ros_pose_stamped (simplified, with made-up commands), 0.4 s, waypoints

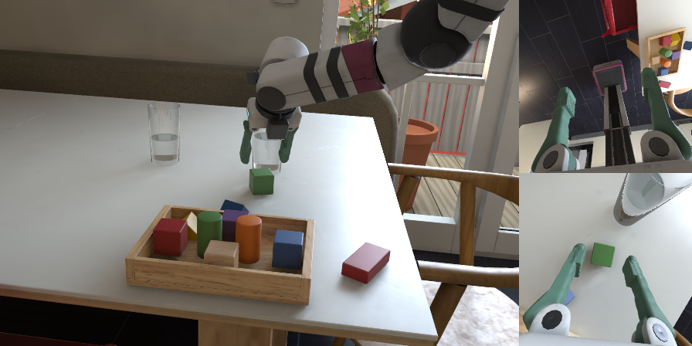R 362 -618 82, 16 -47 -87, -94 -33 0, 58. L 523 -69 437, 0 0 -100, 0 -100 0, 100. Camera 268 271 386, 11 -93 -36, -99 -13 5
right_pose: {position: {x: 0.3620, y: -0.6181, z: 0.0817}, orientation: {x: 0.787, y: -0.560, z: 0.211, w: 0.151}}
right_gripper: {position: 0.0577}
left_pose: {position: {x: 0.5225, y: -0.0686, z: 0.4369}, orientation: {x: -1.000, y: 0.000, z: 0.000, w: 0.000}}
left_gripper: {position: 0.1000}

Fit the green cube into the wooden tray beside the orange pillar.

right_pose: {position: {x: 0.3663, y: -0.6265, z: 0.0439}, orientation: {x: 0.791, y: -0.555, z: 0.214, w: 0.147}}
left_pose: {position: {x: 0.5229, y: -0.0689, z: 0.4367}, orientation: {x: -1.000, y: 0.000, z: 0.000, w: 0.000}}
